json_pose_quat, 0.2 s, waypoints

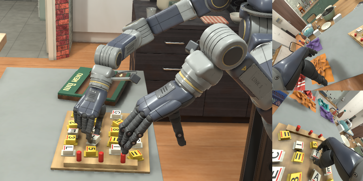R 524 166 41, 0 1 -100, 53 85 1, 11, tips 15 29 124, 16 67 125, 6 44 71, -10 40 63, -21 39 57. L 428 549 248, 0 0 -100, -100 0 0, 96, tips 15 12 123, 21 -106 124, 4 -106 125, -13 -107 122, -28 -104 102. Base. Camera 596 1319 716, -15 -90 -41, -99 14 5
{"right": {"position": [0.524, 0.166, 0.041], "rotation": [0.000, -0.273, -0.962, -0.007], "gripper": 0.011, "thumb": [0.015, 0.029, 0.124], "index": [0.016, 0.067, 0.125], "middle": [0.006, 0.044, 0.071], "ring": [-0.010, 0.040, 0.063], "little": [-0.021, 0.039, 0.057]}, "left": {"position": [0.428, 0.549, 0.248], "rotation": [0.001, 0.707, -0.707, 0.000], "gripper": 0.096, "thumb": [0.015, 0.012, 0.123], "index": [0.021, -0.106, 0.124], "middle": [0.004, -0.106, 0.125], "ring": [-0.013, -0.107, 0.122], "little": [-0.028, -0.104, 0.102]}, "base": [0.000, 0.000, 0.000]}

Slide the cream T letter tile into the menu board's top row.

{"right": {"position": [0.523, 0.157, 0.072], "rotation": [0.000, -0.286, -0.958, -0.006], "gripper": 0.000, "thumb": [0.016, 0.041, 0.120], "index": [0.017, 0.055, 0.122], "middle": [0.006, 0.044, 0.069], "ring": [-0.010, 0.040, 0.061], "little": [-0.020, 0.039, 0.056]}}
